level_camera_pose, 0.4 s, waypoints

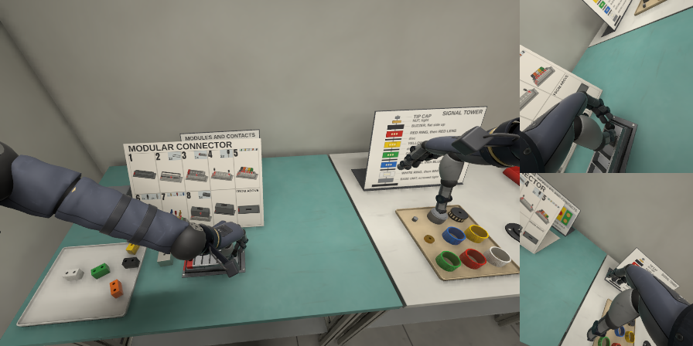R 326 318 310, 0 100 0, -10 0 99, 96, tips 15 -12 123, 21 106 124, 4 106 125, -13 107 122, -28 104 102. L -72 596 309, 1 100 1, -59 1 -81, 18, tips 15 -30 124, 24 -64 125, 6 -64 126, -10 -41 66, -21 -40 59. Base. Head -6 43. Camera 654, 0 68 73, 100 0 0
R581579328500600500490500599096t500500500i500500500m500500500r500500500l500500500 L482649327501600501441501419018t500500500i500500500m500500500r500500500l500500500 B500500500 E500500

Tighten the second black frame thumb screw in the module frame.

L482649327500600500520500402018r500500499
